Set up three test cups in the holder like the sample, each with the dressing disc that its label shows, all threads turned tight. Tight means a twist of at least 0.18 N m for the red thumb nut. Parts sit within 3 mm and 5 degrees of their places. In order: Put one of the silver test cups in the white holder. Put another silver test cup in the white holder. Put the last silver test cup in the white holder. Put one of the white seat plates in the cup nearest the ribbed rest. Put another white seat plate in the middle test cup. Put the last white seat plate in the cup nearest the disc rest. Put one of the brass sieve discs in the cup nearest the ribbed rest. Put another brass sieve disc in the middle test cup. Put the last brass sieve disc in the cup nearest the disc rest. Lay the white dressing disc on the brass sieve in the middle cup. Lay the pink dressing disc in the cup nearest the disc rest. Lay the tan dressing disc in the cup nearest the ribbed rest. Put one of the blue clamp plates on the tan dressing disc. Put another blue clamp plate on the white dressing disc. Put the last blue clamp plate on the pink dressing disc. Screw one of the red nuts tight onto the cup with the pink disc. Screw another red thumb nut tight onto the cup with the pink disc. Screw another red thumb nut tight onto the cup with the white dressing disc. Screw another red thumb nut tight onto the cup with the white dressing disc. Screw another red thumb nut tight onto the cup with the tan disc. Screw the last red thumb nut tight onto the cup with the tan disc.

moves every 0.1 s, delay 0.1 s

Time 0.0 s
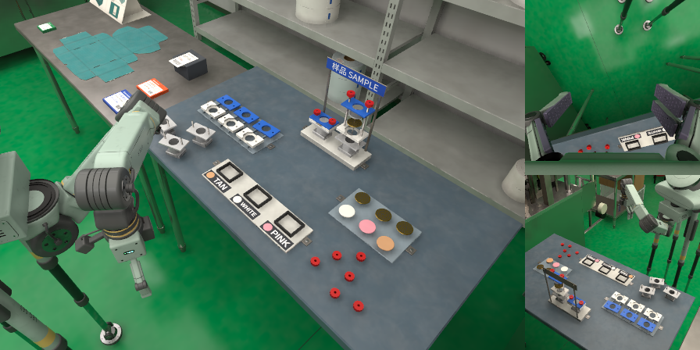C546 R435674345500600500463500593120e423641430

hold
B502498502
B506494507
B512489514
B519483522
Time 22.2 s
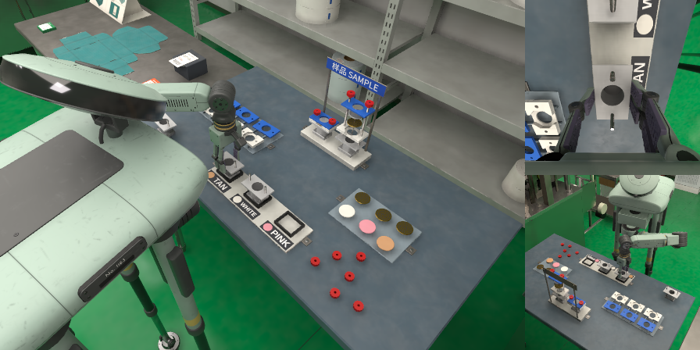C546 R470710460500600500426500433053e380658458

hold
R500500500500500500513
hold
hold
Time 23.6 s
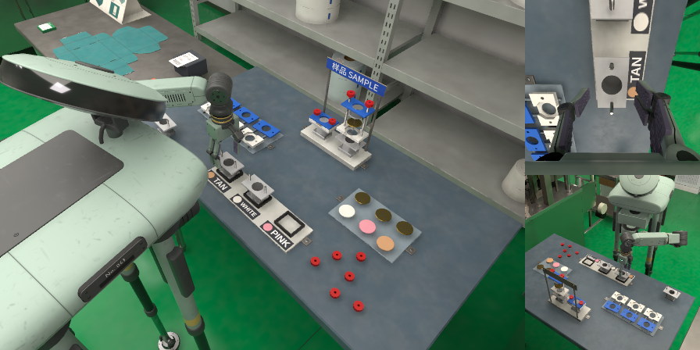C546 R467703462500600500426500433076e379657456

R466476530500501500500e481507483
R461484533e480500476
R461489534501501501500e482495474
R459492535501502501500e485499478
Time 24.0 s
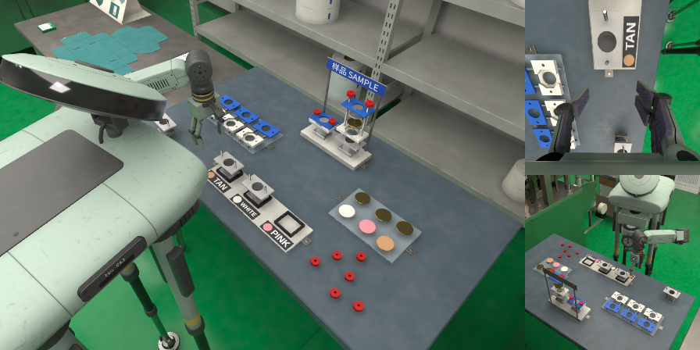C546 R453694475501600499425500434075e371659449

R459495535e488495478
R460498536e490496482
R460500535501501501500e493501489
R459503536e495496488
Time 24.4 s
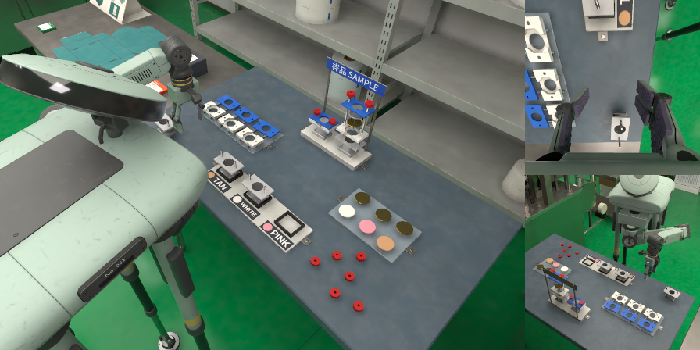C546 R436692489500600500424500435075e366658440

R459504536500501500500e497496491
R459505536501501500500e498503498
R461508535501501501500e498509503
R466510531501501501500
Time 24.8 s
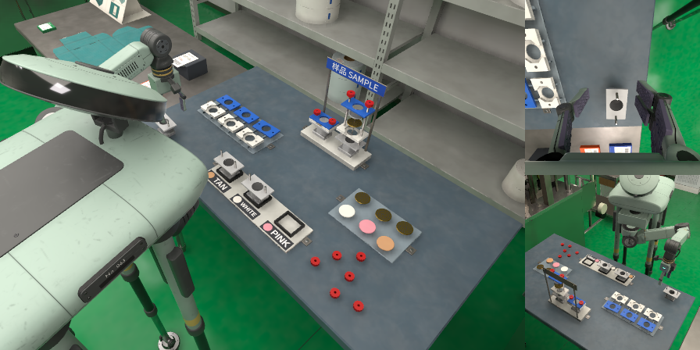C546 R418693504501600499423500437075e364658437

R473510524
R482510516501501501500
R491509509
R497506504
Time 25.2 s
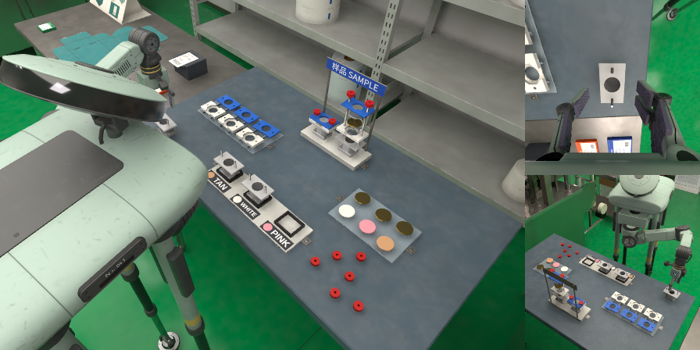C546 R408697513500600499422500438075e364662439

R499502502
hold
hold
R501505500
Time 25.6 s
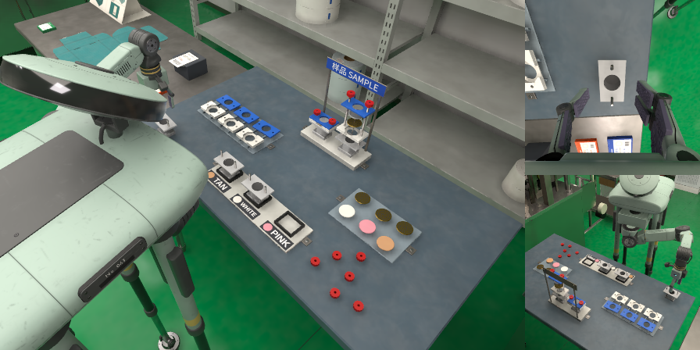C546 R407698514500600500422500438075e364663439

R501510500
R500517500e498499496
R500522500e498495493
R500522500e497500495
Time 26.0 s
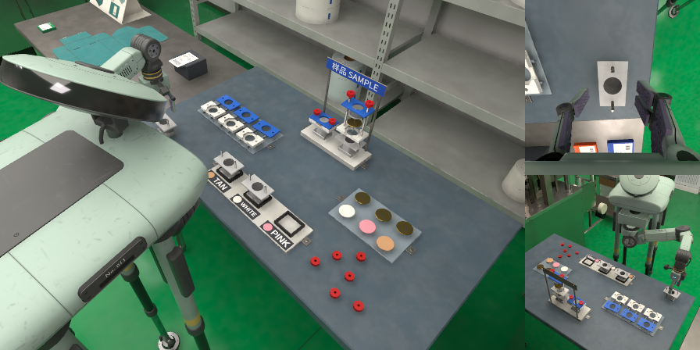C546 R407704514500600500422500438075e363663438

R500520500e497505498
R500515500
R500510499
R501504500
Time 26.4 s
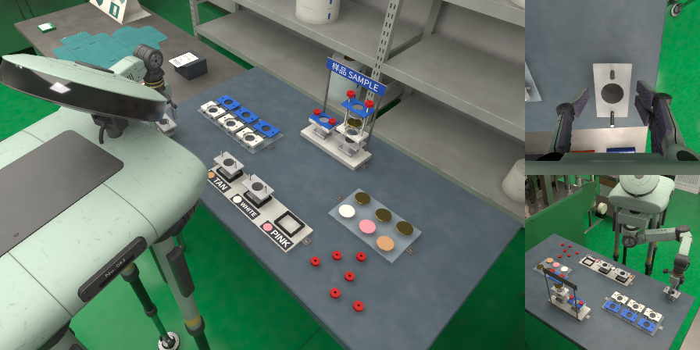C546 R407711514500600500422500438075e362664437

hold
R500500500
R500500500500500500472
hold
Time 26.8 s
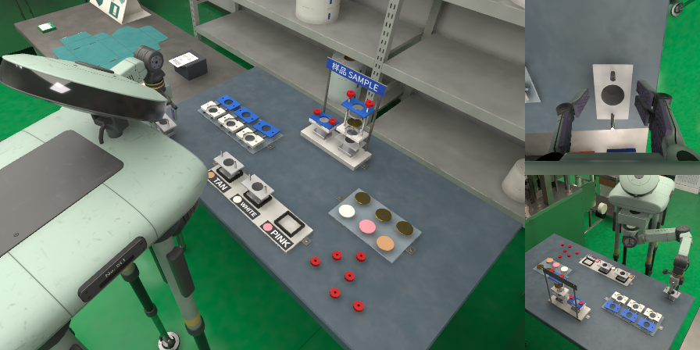C546 R407712514500600500422500438075e362665437

hold
hold
hold
hold
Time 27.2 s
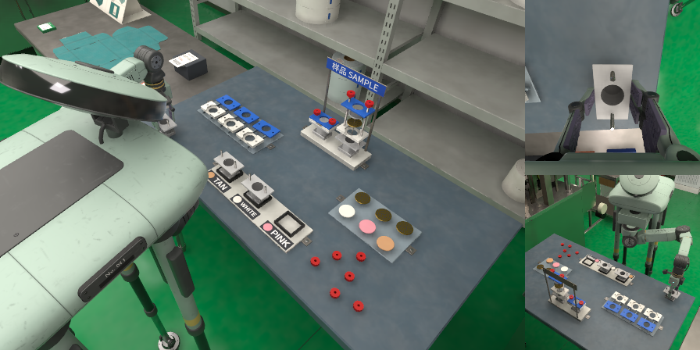C546 R408712514500600500422500438053e362665437

hold
R500500500500500500493
hold
hold
R500500500500500500504
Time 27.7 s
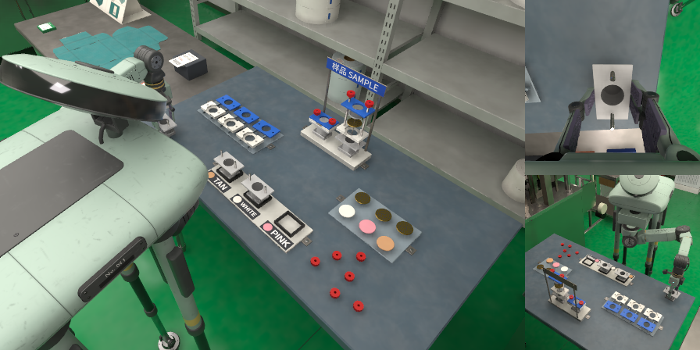C546 R408712514500600500422500438053e362665437

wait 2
R500493500
R501485498
R508474493
R515465486
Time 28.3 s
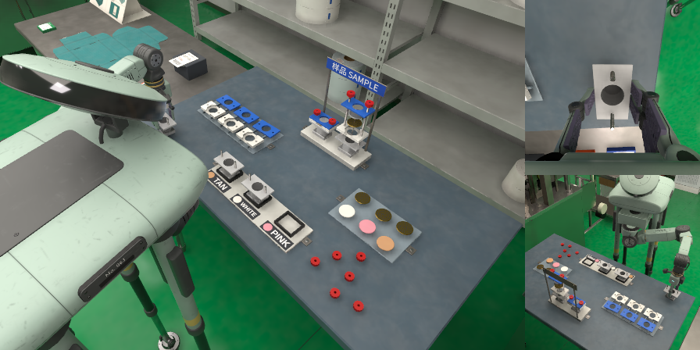C546 R408709514500600500422500438053e362664437

R523464477
R529468470500499500500
R534473467e503487495
R537477465e503492499
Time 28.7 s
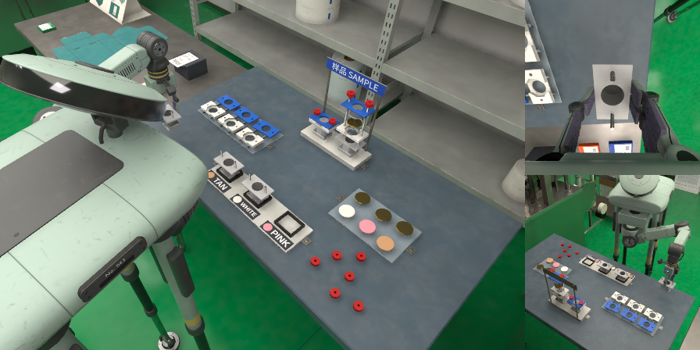C546 R417695505499600501422500437053e364656435

R537481464e504495503
R538484463499499499500e505498507
R538486463e506501512
R539487463e509498514
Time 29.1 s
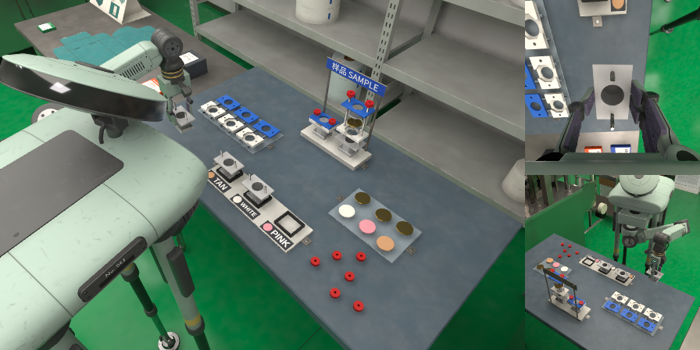C546 R432687490499600501423500437053e366653435

R538489463e511497516
R539491462499499500500e514497520
R539493462e517497523
R540494463e521499528
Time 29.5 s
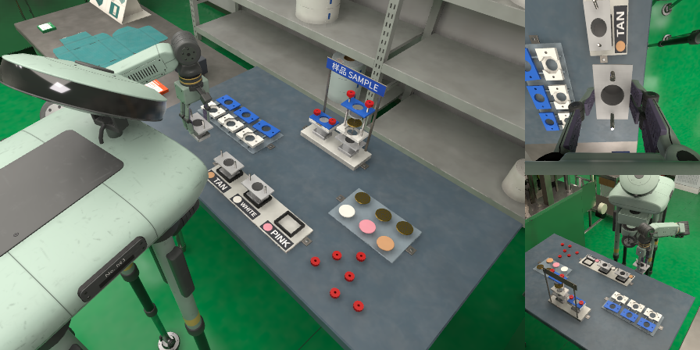C546 R449682474499600501423500436053e370652442

R540495463e526500532
R541496461499499499500e531497532
R539497462e534493528
R540498461e540493529
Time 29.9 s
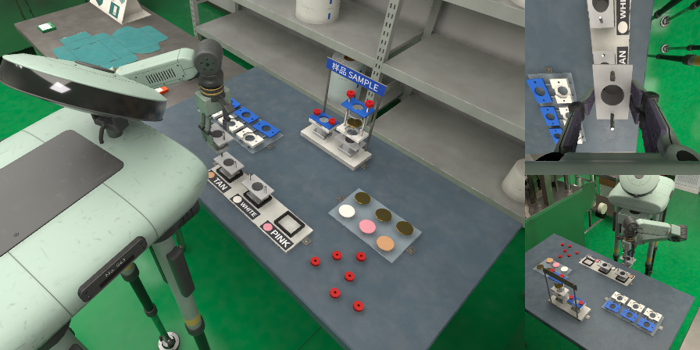C546 R465680458499600500424500435053e381650454

R539501462e541486522
R540502463500499499500e544484519
R540504462e553492524
R540506462e559497525
